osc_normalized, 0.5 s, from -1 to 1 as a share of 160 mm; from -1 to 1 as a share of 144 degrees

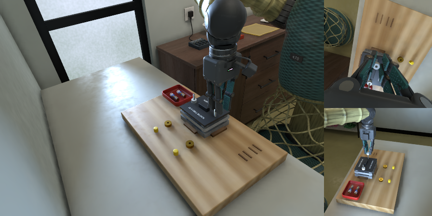R 697 184 144, 0 0 -100, 98 19 0, 17. Camera 982 591 504, -22 -77 -60, -93 35 -11

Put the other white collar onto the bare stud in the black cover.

[0.002, 0.001, -0.035, 0.000, 0.000, 0.000, 0.80]
